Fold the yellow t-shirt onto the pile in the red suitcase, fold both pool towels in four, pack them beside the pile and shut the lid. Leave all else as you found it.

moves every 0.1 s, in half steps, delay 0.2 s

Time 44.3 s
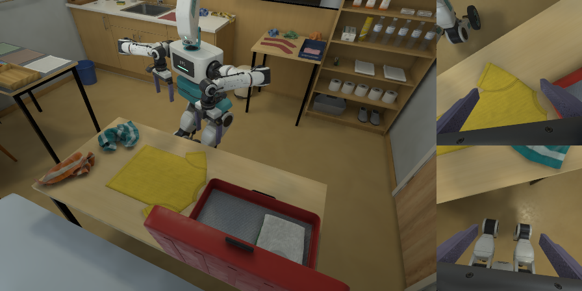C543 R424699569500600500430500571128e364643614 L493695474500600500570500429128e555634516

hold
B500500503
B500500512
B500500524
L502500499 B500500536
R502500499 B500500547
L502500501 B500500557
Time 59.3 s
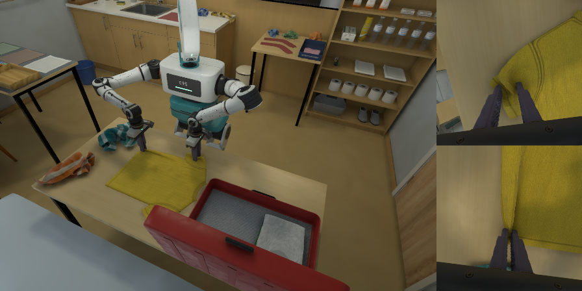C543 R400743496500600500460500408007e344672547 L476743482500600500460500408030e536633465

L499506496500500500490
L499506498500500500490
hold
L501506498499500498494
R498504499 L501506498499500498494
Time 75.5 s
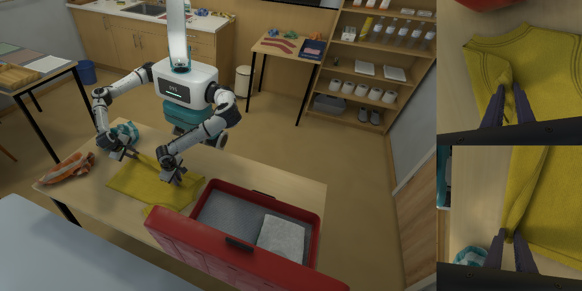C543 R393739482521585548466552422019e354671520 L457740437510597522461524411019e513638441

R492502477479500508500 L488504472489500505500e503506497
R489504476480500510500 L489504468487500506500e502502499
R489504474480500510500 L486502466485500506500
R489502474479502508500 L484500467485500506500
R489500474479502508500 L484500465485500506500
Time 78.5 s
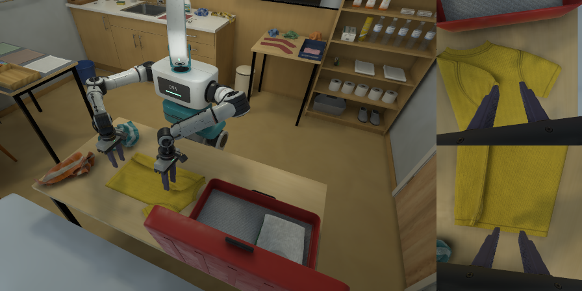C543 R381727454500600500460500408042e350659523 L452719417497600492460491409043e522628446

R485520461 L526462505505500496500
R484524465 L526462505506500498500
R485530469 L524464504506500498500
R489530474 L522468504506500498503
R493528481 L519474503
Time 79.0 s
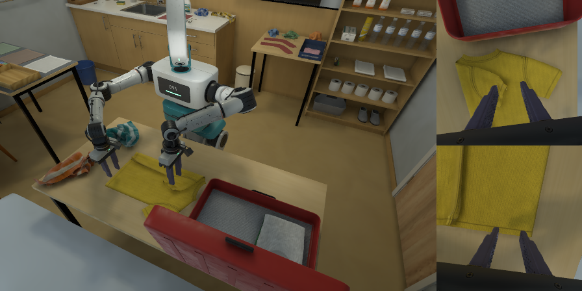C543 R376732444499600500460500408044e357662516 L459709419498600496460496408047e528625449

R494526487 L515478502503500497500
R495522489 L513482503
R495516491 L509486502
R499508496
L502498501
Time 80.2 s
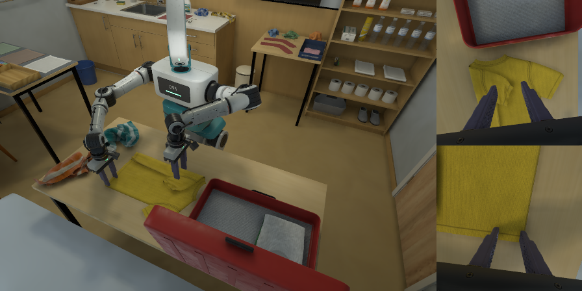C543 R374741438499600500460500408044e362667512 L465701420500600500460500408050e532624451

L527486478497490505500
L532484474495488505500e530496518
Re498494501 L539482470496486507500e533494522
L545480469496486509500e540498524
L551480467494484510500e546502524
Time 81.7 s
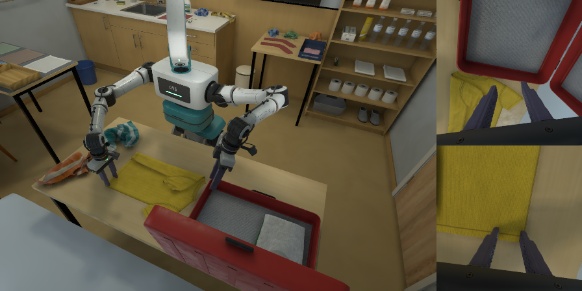C543 R374741438499600500460500408044e362666512 L499691399469594486503486401050e567635469

L511530495505492526500e526570511
L502534499507496523500
L489536505507500519500e507570494
L473538508509506516500e497568488
L457536510509510516500e488566479
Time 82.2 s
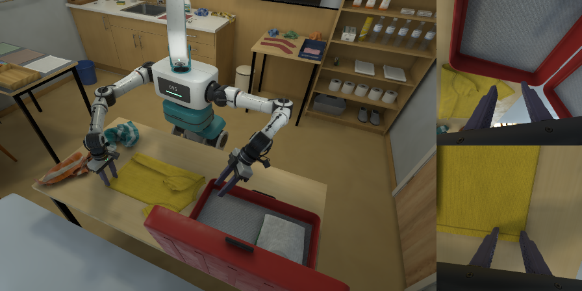C543 R374741438499600500460500408044e362666512 L505699396446583484518493402050e575654473

L443532510509514516500e478564475
L427524512506518515500e468562468
L415520516505520511500e457554458
L408514514503522510500e453542457
L406510512502522506500e445530453
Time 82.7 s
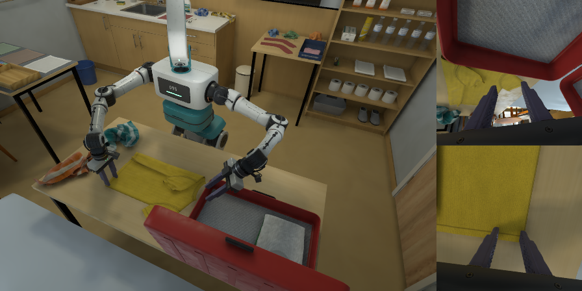C543 R374740438499600500460500408044e362666512 L494707399434575496509502400050e571672467

L407512508501520502500e441520452
L408512505498518499500e439510453
L411508502495518495500e437496453
L415502501494518493500e436486456
L420498502491516490500e434480458
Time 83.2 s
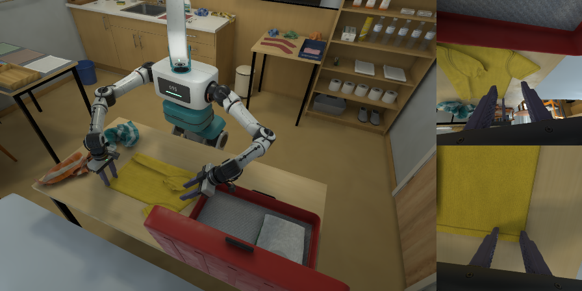C543 R374741438499600500460500408044e362666512 L466712402431572512487504401050e555680454

L425496500488516487500e436472464
L433490498485516485500e439464469
L441486498485514485500e443462475
L449484496483512484500e446460480
L457484494482510482500e449450483
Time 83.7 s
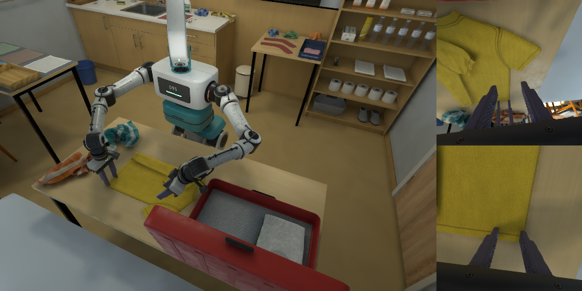C543 R374741438499600500460500408044e362666512 L444711402442580516470498405050e536673443

L469486492484510480500e451450487
Re500500500 L481488493485508477500e450454491
L495492495488506472500e446454492
L509494495490502465500e447458496
L518494497492498465500e454460500
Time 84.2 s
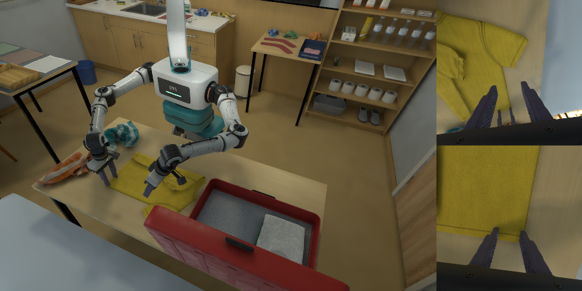C543 R374741438499600500460500408044e362666512 L434707401459591509459491409050e521661438

L524494497495498468500e457466502
L526492495496496470500e462474505
L522488496495496474500e468476505
L518490499496496480500
L514492498496498487500
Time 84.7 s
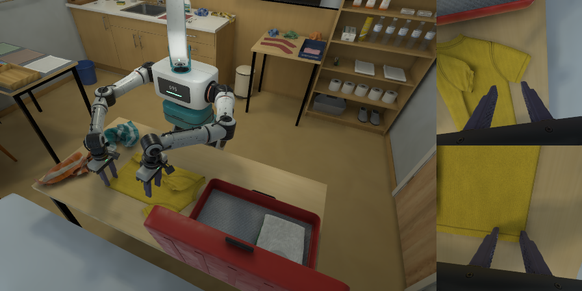C543 R374741438499600500460500408044e362666512 L438706400486599503458497409050e509651438

L508494500498498492500
hold
L502500499
hold
hold
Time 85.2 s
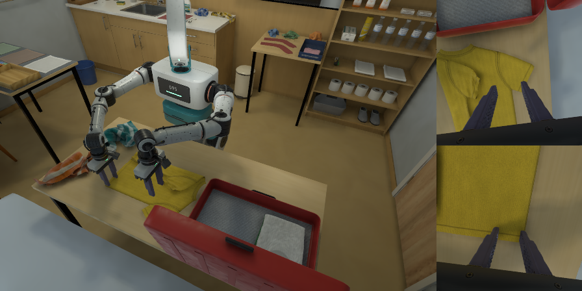C543 R374741438499600500460500408044e362666512 L442703399500600500460500408050e505648439

L497510497
L494520493
R500502500 L492526492
L492530492
R500502500 L490536488
R500502500 L488542487
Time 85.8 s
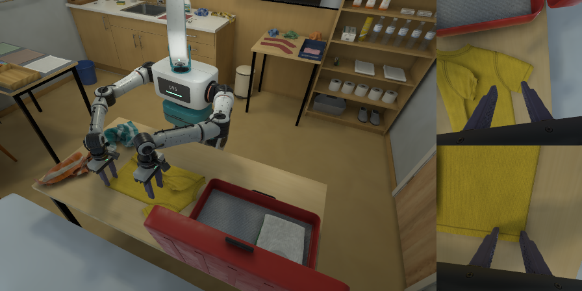C543 R374741438499600500460500408044e362666512 L441707398500600500460500408050e504650439

L488546487
R500502500499498498500 L488550487
R500504500 L488554487
L488556487e475518501
R500504500 L490554488e480516502
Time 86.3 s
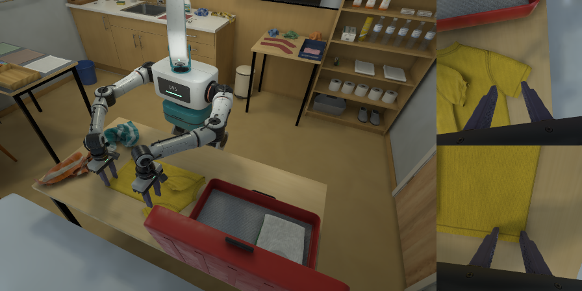C543 R374741438499600500460500408044e362666512 L438717395500600500460500408050e499655438

L493548490e484522501
R500502500 L496546493
L496542495
R500502500 L496536495
R500502500 L497530497
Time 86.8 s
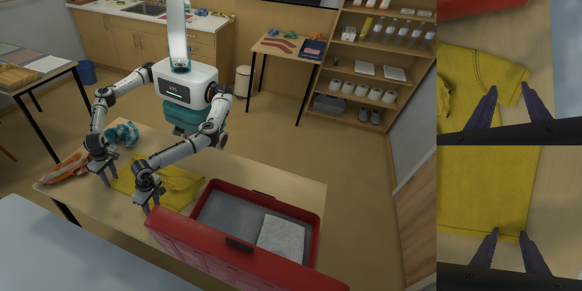C543 R374742438500600500461500408044e362667512 L436733392500600500460500408050e494662439

L497524497
R500502500 L499520498
L500516500
L500512500
hold
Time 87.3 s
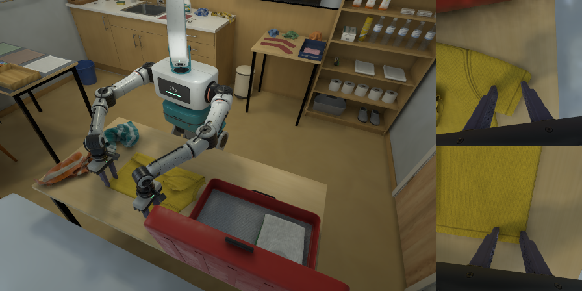C543 R374742438500600500461500408044e362667512 L435741391500600500460500408050e492666440

hold
hold
R500502500 L500502500
R500504500 L500504500
L500504500
R500504500 L500506500
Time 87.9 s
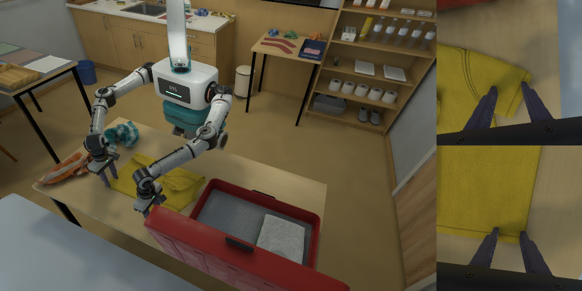C543 R374743438500600500461500408044e362667512 L435743391500600500460500408050e492667440

hold
R500506500 L500506500
L500508500
hold
R501506502500500500493 L501508502501502498492
R502506506 L502508506
R502506508500500500490 L505508509500500500490
R502506508500500500492 L507508509500500500490
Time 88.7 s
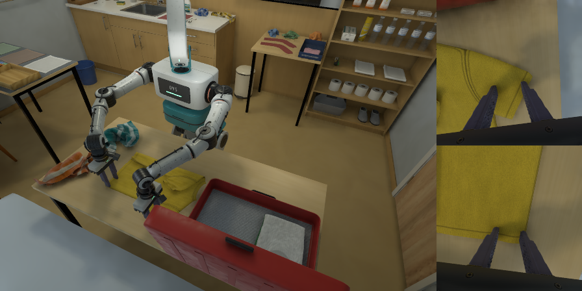C543 R374743438500600499461499408043e362668512 L435743391500600500460500408050e492667440

R502506508502500499490 L507510509502500499490
R503508510 L505510509502500499492
R505508509500500500492 L505510511502500499490
R505508509 L507510510
R503508510501500498493 L507512510501500498490
